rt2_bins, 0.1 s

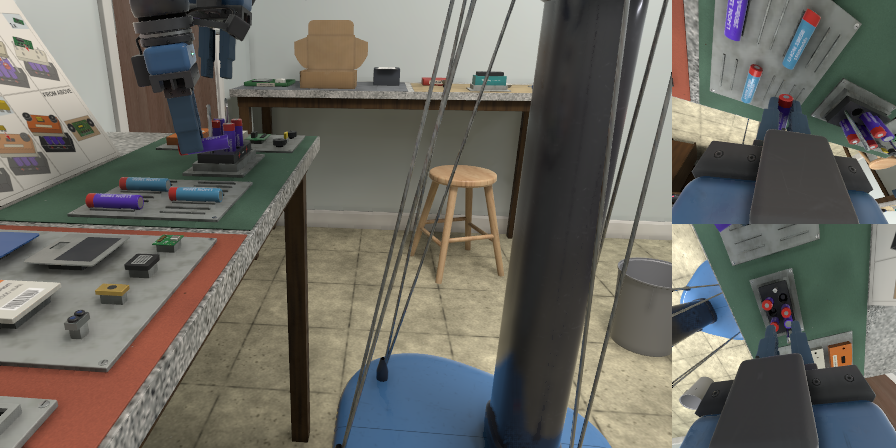R 434 -4 953, 4 17 -98, 100 -6 4, 21. L 418 164 873, -11 -9 -99, 28 -96 5, 17. Base. Camera 156 806 1001, 10 -93 -35, -99 -11 0

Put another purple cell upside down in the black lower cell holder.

0 125 133 129 144 125 121 184 129 125 133 125 135 143 221 128 128 128
